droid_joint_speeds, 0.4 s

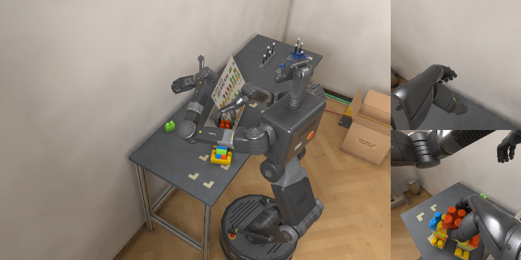R joints 45 13 -54 127 49 -83 57, 289 111 222, -31 43 -85, 79 61 2, 50, tips 15 14 124, 21 79 125, 4 80 125, -13 79 122, -27 76 110. L joints 73 24 -55 100 23 -107 116, 592 130 331, 53 -30 -80, -52 -85 -3, 80, tips 16 1 125, 21 -94 126, 4 -94 126, -13 -95 121, -27 -92 108. Torso joints 379. Base. Camera -540 1123 1540, 50 -48 -72, -69 -72 0

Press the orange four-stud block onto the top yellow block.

[-0.01, 0.01, 0.01, 0.02, 0.01, 0.00, 0.00, 0.63, 0.000, 0.000, 0.000, 0.000, 0.000, 0.000, 0.000, 0.000, 0.000, 0.000, 0.000, 0.000, 0.000, 0.000, 0.000, 0.00, 0.00, 0.00, 0.00, 0.00, 0.00, 0.00, 0.16, 0.000, 0.000, 0.000, 0.000, 0.000, 0.000, 0.000, 0.000, 0.000, 0.000, 0.000, 0.000, 0.000, 0.000, 0.000, 0.000, 0.000, 0.000, 0.000]
